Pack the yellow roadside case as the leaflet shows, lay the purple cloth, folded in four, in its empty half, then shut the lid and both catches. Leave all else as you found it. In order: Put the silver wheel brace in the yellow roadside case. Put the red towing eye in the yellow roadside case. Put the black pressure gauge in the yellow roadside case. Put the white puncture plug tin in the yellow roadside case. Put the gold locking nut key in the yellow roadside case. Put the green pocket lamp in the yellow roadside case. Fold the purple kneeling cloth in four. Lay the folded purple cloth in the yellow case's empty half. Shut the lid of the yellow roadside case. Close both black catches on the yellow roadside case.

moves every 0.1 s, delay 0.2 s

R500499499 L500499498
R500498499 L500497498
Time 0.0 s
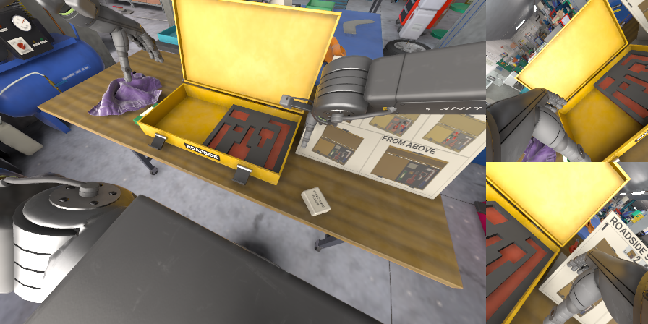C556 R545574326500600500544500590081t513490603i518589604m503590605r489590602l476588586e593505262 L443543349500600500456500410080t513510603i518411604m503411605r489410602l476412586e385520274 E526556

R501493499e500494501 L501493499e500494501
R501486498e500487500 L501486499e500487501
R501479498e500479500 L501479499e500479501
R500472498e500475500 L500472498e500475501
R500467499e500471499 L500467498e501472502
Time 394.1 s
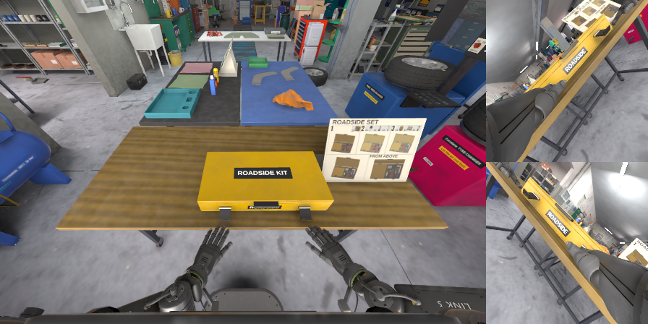C548 R566651284489595529467469589025t550586563i522620582m503626590r485618586l467599576e628562240 L479651283510595529467531411024t547413563i523380581m504373588r485378582l467397572e396605226 E500548

R499515504i500502498m500499500 L499516504
R499520509i500499500e494516516 L499521509m500498497
R499519515m500503496e494514518 L499519515
R500513521i500499501 L499513521
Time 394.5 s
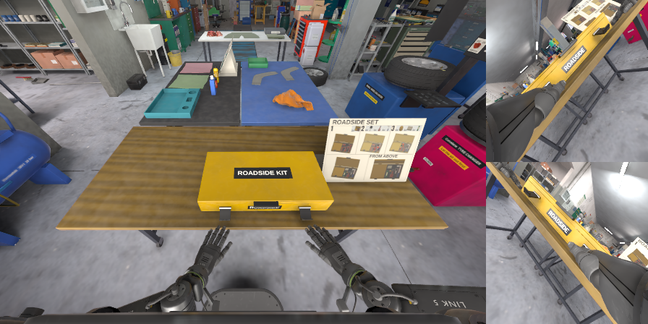C548 R566654284489595529467469589023t547587562i522621581m503625590r485622581l466603571e628564242 L480654284510595529467531411024t546413563i523380581m504373588r485378582l467397572e397605226 E500548

R500503523 L499503523
R500491519 L499490520
R499480514502500500500 L500481513502500499500e496498512
R498474507506500502500r501500500 L500475507506500498500r500501500
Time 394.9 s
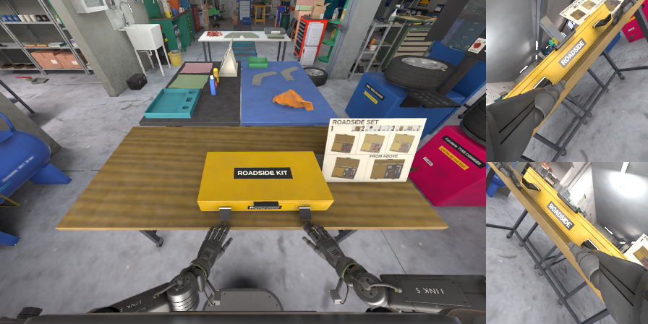C548 R566659290489595529467469589023t547587562i522620581m503626590r485622581l466603571e626568246 L479659290510595529467531411024t546413563i523380581m504373589r485378582l467397572e398607228 E500548

R498473506509500503500m500503496r501501500 L501473506509500497500r501500500
R498476510511500504500i500501499m500504495 L501476510511500496500r502499498
R498480515511500504500r501502498 L501480514511500496500r502497497
R498484516509500503500r501502497 L501485516509500497500
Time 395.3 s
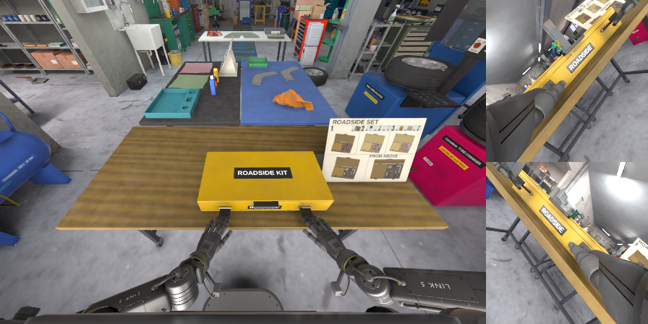C548 R565652294488593533468464588023t547587562i522620582m503626590r484620584l466603571e627564244 L480652294512594533468535412024t546413563i523380581m504373589r484380584l467397572e397606231 E500548

R499488514506500502500r501502496 L500486513507500498500r500497497
R499493509m500504495r500500499 L500484506
R499497504502500501500m500504494r499499500 L503479501501501500500r500499498
Rm499505493 L511471502496504502500
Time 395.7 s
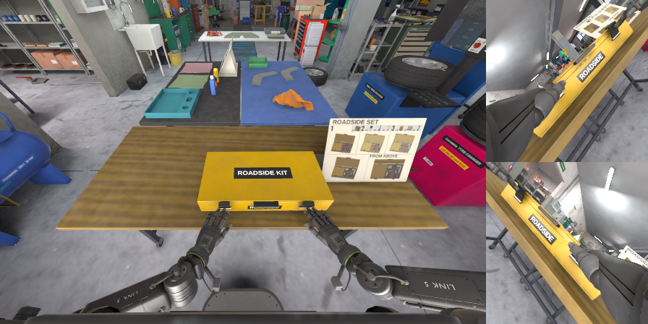C548 R565646299484589543469455584023t547587562i522620581m504625590r486620584l466603571e628563244 L480646299515589543470545416023t546413563i523380581m504374589r486378582l467397572e397606231 E500548

Rr499503496 L523468508491508506500r500500499
Rm499505492 L537472519486513510500r500501501e526514560
Rm499504492 L549477527482517512500e541515579
Rm499504492 L556480533479520514500
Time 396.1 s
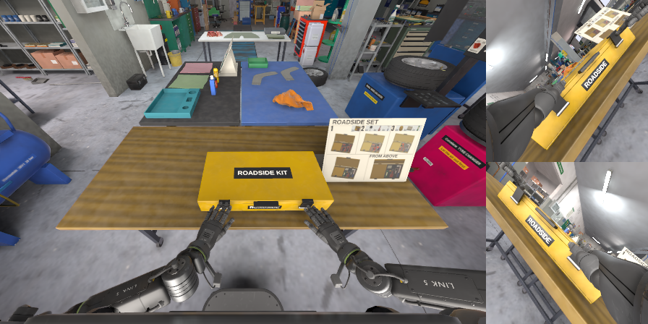C547 R565645300484588544469453583023t547587562i522620581m504626589r485617587l466603571e628563244 L483638300515590540467543416024t546413563i523380581m504373589r485377580l467397572e398607235 E500548

R500499501r500503496 L559481534478521514500
Rm498503494 L561480535478522514500e561478600
L559480534478521514500e557456601
Rm498504496 L554481532480519514500e553444590
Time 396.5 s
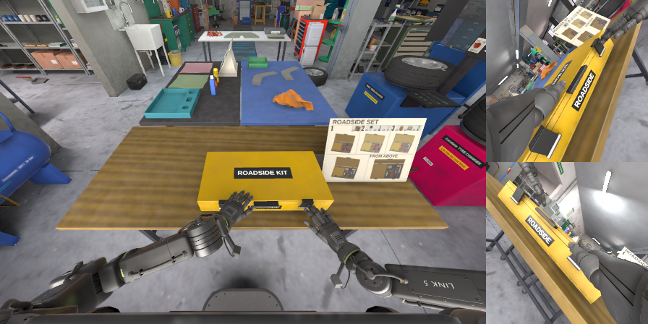C548 R565645300484588544469453583024t547587562i522620581m505627585r485619586l466603571e628563244 L499632309506598518446518418024t546413563i523380581m504373588r486378582l466397572e413611261 E500548

L545486528483515512500e548446568
Rm497504497 L532497520487510508500e535458544
Rm497504497 L520508513492506504500e521471526
L509516507e509481515
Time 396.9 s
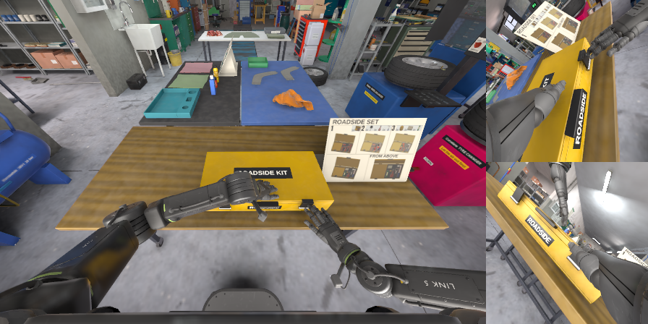C548 R565645300484588544469453583024t547587562i522620581m505627584r485619585l466603571e627563243 L517627319491599495428490431024t546413563i523380581m504373588r486379582l466397572e431597290 E500548

R499499501m496503497 L503517503e502488508
R499499505m496503497
R500500509m497503498
R500501513 L500508502m500500499
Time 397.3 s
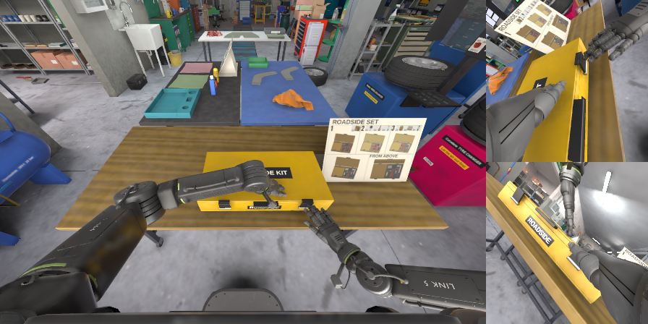C547 R565645300484588545469452582024t547587562i522620581m504628585r485619585l466603571e628563244 L523629322487599490425484436025t546413563i523380581m503372587r486379582l466397572e436588298 E500548

R501501514 L500507502497500502500m501503502
R500501513 L500507503m501500499
Rm497505494 Lm502500499
Lm503500499
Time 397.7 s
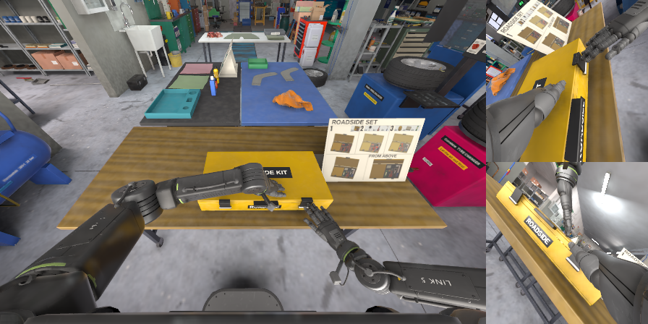C547 R565645303483587546470451582024t547587562i522620581m504627588r485619585l466603571e627564246 L523630323489599492424486436025t546413563i523380581m502371585r486379582l466397572e436588299 E500548

Rm495507492 Lm504500498
Rm495508490 Lm504501498
Lm504503501
Rm495508490 Lm505501499
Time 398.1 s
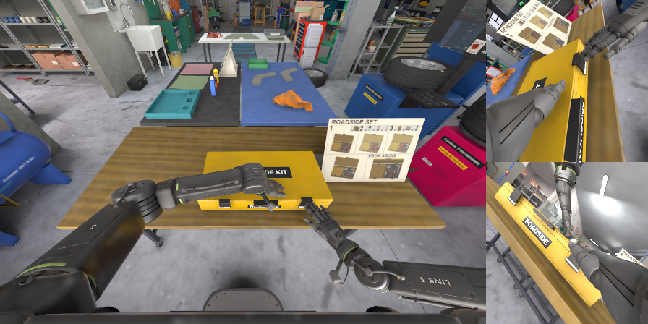C547 R565645304483587547470450581023t547587562i522620581m505626589r485619585l466603571e627564247 L523630323489599492424486436025t546413563i523380581m502370585r486379582l466397572e436588300 E500548

R499501505m495507491 Lm505500499
R499501501 Li500501501m505502501r500501501
R499501498m494508490
R500501494m495509489r500499500 Lm505502503
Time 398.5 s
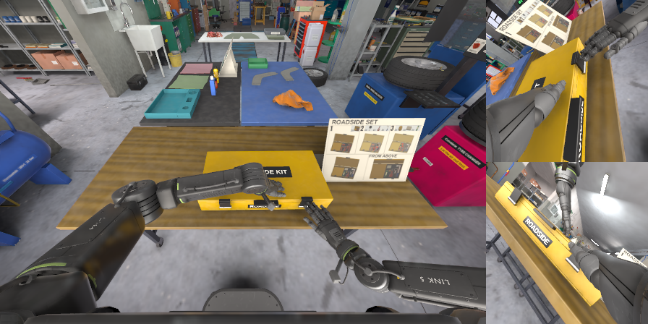C547 R565645303483587547470450581024t547587562i522620581m505627588r485619585l466603571e627564246 L523631323488599491425485436026t546413563i523380581m502369581r486378582l466397572e436588299 E500548

R500497492r500502497 L499502500i499501502r499500501
R501491491m497505492 L499495499m504502504e502490506
R497483493497499499500m503498503 L495490497499499501500i498500501r498500501
R488473499495497497500m504496507 L486486491503495499500i499499499m503502504
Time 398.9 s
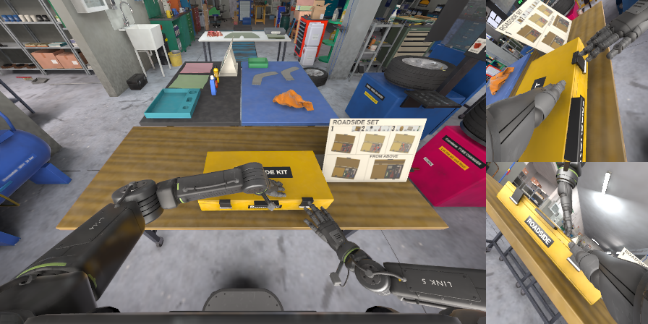C548 R565645301483588545469452582028t547587562i522620581m500635578r486618587l466603571e628564244 L523631322489599491424485436025t546413563i523380582m504370581r486378582l466397572e436588298 E500548

R476468507491493493500 L473488483508491495500m502502503r500499499
R460470517487488490500 L458497474514487491500m498502503r500498498
R448474525483483488500m501498502e492503540 L448507468517484488500i501500500m497500500
R440478531480480487500e484503565 L444513465519482486500m497499500
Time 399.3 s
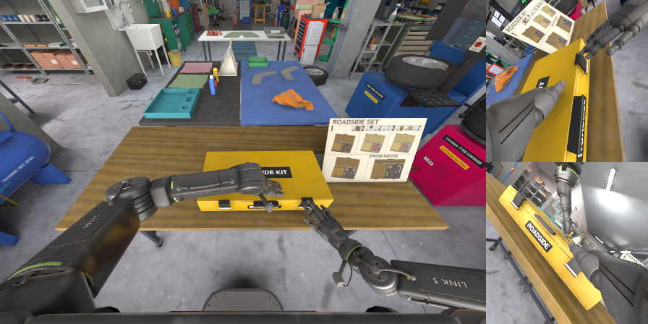C548 R562638300485590540466457584026t547587562i522620581m503631583r486619586l466603571e628559240 L519627320490599493427488433024t546413563i522380583m507372586r485378582l466397572e430586298 E500548

R438480533478478486500m500498502 L444515464520481486500
R439482532478478484500 L444516463521481486500i500500499m499499499
R441482530478479484500 L444516463521481486500e446513429
R445483528480481485500 L445516463520482486500
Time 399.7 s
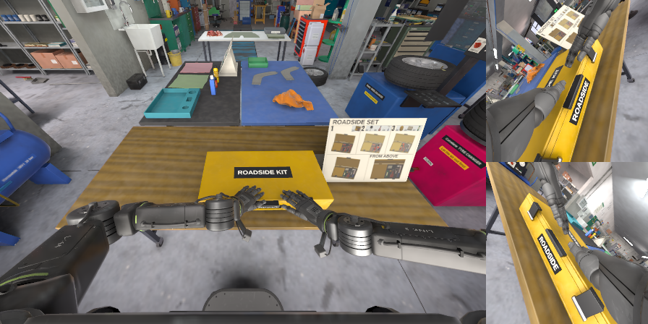C548 R545631310493598519446480582025t547587562i522620582m504629585r486619585l466603571e625560258 L503630311504599513441513420024t546413563i523381584m504372586r485378581l466397572e411594283 E500548

R452487524483484488500 L451518467518485488500i500497496
R464498518488489491500 L463523476514489491500
R477508511492493495500 L477527486509493495500
R489516506e479500517 L489528494
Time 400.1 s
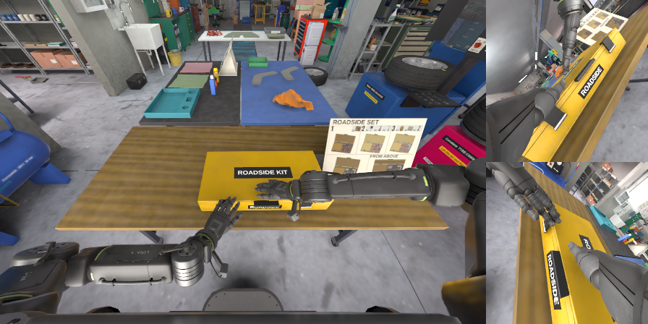C548 R528627319508600496428509569025t547587562i522620582m503628586r486619585l466603571e608552286 L486635301514592536463538416023t546413563i522383585m504371585r485378581l466397572e395597261 E500548

R497517502e489505508 L496523499502498499500i500501500
Re495506503 L499514504i500498497
Rr499503496 L500506507
R500506499m501499502 L499502510
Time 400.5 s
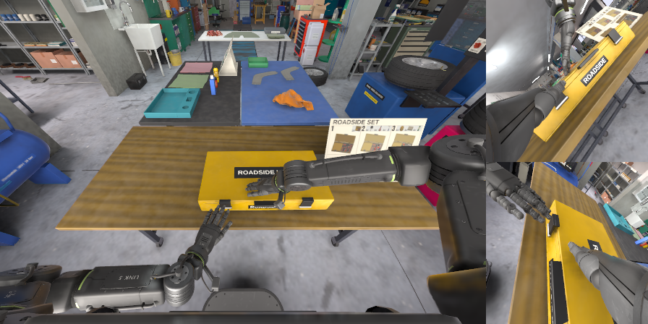C548 R522630322513599490424517563025t547587562i522620582m503629585r486619585l466603571e600550294 L480644298516588544470547417023t546413563i522382585m504371585r485378581l466397572e393598253 E500548

Rr499502496 L499501511
Rm501497503r499502496 L499501511m500500501
Rm501497504r500502496 L499501512
Rr500502496 Lm497498498
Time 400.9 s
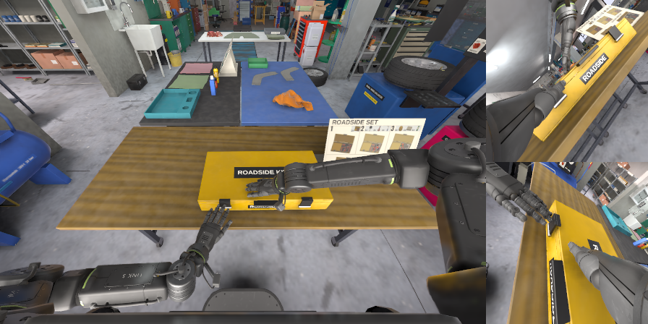C547 R522631323511599491424514563026t547587562i522620582m503631583r485620584l466603571e600552294 L480645301516588545470548417023t546413563i522382585m505372586r485378581l466397572e393598254 E500548

Rr500502496 Lm496499498
Rm502496505r500502495
Rm503495505 Lm495497496
Rr500500498 Lr501500500
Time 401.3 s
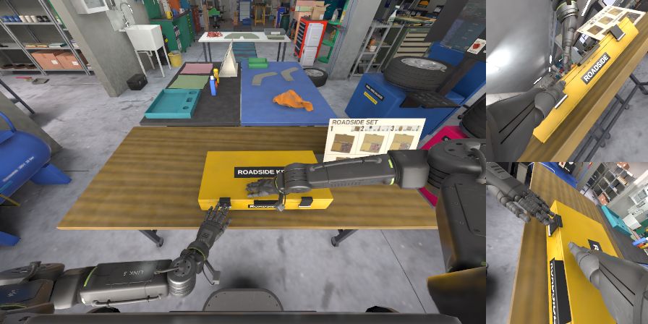C547 R522631323511599491424514564026t547587562i522620582m502631583r485621583l466603571e600552294 L480645303516587546470549418022t546413563i522382585m507374589r485378581l466397572e393598255 E500548

Rr500499502 L500501505i500501500m494496495
R500498501r500500501 L500500499497500501500i500498497m493496494
R501490500m504496505r500500502 L499499493497501501500m493495494r500500499
R507481499498501498500m504496505 L495493491495506502500m492495493r500498497e489486502
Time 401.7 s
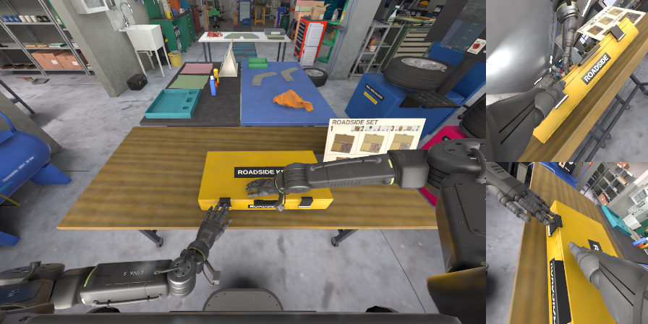C547 R522631323511599491424514564026t547587562i522620582m502631583r485622580l466603571e600552294 L480645303516587546470549418022t546413563i522383585m508374590r485378582l466397572e393598255 E500548

R516474495499502499500m502496504 L490484492494513503500m493496493r499498498e478471505
R533475491501504500500m499500500r501500500 L485473494492520504500m496497494e468453507
R549481487502505502500m498502498r500501499 L481465496490526505500m502497496
R562488485503507503500 L477458504487523507500m505498498r500499499
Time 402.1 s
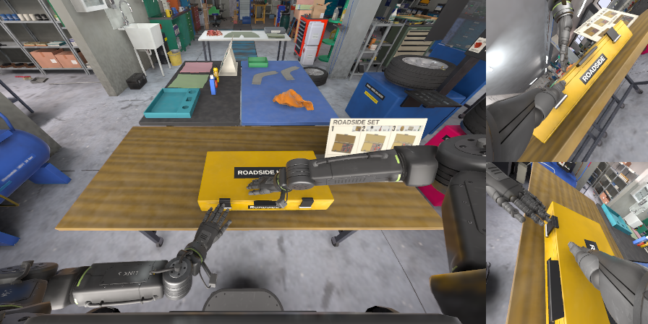C548 R524626322512599490425516564023t547587562i522620582m506626588r485622582l466603571e602548291 L479643300517589542464545418023t546413563i522382585m500371586r485379583l466397572e390594253 E500548

R568492485504508504500 L472455511483516509500
R570493484504508504500m499501499 L469453519480505512500
R570493484504508504500 L467454523479498514500
R570493484503508503500 L471461520481495514500
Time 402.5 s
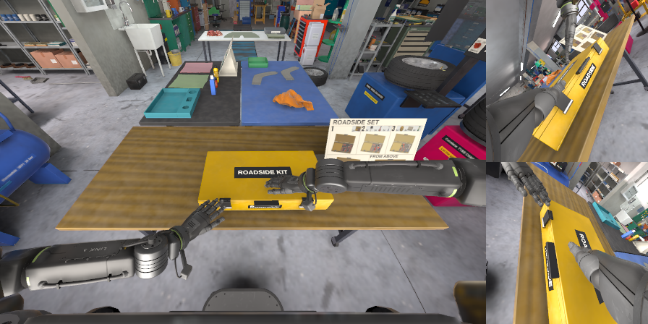C548 R542621318509599492429512569024t547587562i522620582m504628586r485623581l466603571e617547275 L472632301518595525442531425024t546413563i522382585m503370584r485377580l466397572e380575256 E500548

R569493484504509503500 L477470515484495511500
R567494485504509503500 L486482508489496507500
R564494485503508503500 L493491503
R553495488503506502500
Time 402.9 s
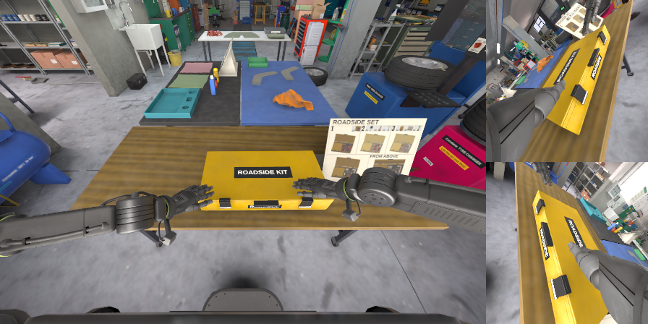C548 R564619313504600496435505576025t547587562i522620582m504629586r485623581l466603571e628549248 L461619307503600505441506419025t546413563i522382585m503369584r485377580l466397572e377562260 E500548

R540496491502504501500 L499499500i500501500
R524497494501503500500 Li501498497
R512498497
hold
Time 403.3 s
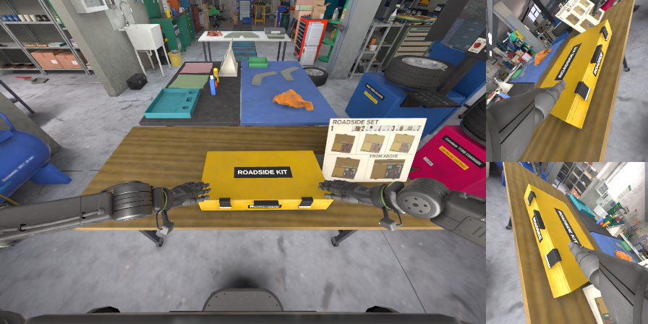C548 R582617310500600500441500581025t547587562i522620582m504629586r485623581l466603571e630552229 L460617308500600500443500418024t546413563i522382585m503369584r485377580l466397572e377560261 E500548

hold
hold
hold
hold
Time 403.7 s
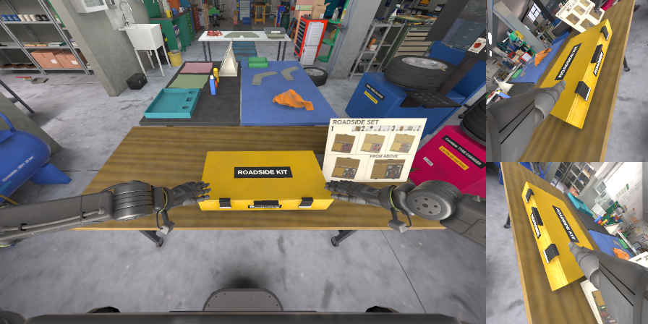C548 R585617309500600500442500582025t547587562i522620582m504629586r485623581l466603571e630553226 L460617309500600500443500418025t546413563i522382585m503369584r485377580l466397572e377560261 E500548

hold
hold
hold
hold
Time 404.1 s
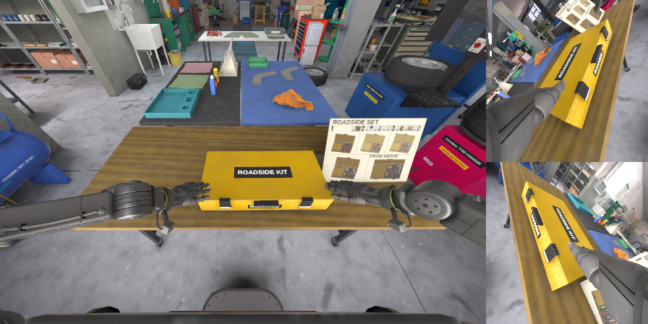C548 R585617309500600500442500582025t547587562i522620582m504629586r485623581l466603571e630553226 L460617308500600500443500418025t546413563i522382585m503369584r485377580l466397572e377560261 E500548

hold
hold
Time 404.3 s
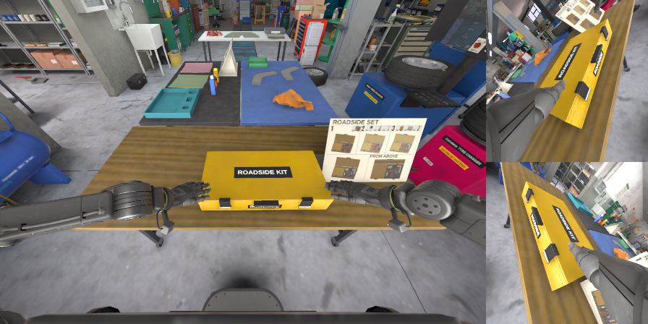C548 R585617309500600500442500582025t547587562i522620582m504629586r485623581l466603571e630553226 L460617308500600500443500418025t546413563i522382585m503369584r485377580l466397572e377560261 E500548

Li500501500
Li500498497
Li500497496
hold
hold
hold
hold
Li500501500
Li500498497
hold
hold
hold
hold
hold
hold
hold
hold
hold
hold
hold
hold
hold
Li500501500
Li500498497
hold
hold
hold
hold
hold
hold
hold
hold
hold
hold
hold
hold
hold
hold
Li500501500
Li501498497
hold
hold
Li500497496
hold
hold
hold
hold
hold
hold
hold
Li500501500
Li500498497
hold
hold
hold
hold
hold
hold
hold
hold
hold
hold
hold
hold
hold
Li500501500
Li501498497
hold
hold
Li500497496
hold
hold
hold
hold
hold
hold
hold
hold
hold
Li500501500
Li500498497
hold
hold
hold
hold
hold
hold
hold
hold
hold
hold
hold
hold
hold
Li500501500
Li501498497
hold
hold
Li500497496
hold
hold
hold
hold
hold
hold
hold
hold
hold
Li500501500
Li500498497
hold
hold
hold
hold
hold
hold
hold
hold
hold
hold
hold
hold
hold
Li500501500
Li500498497
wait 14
Li500501500
Li501498497
done
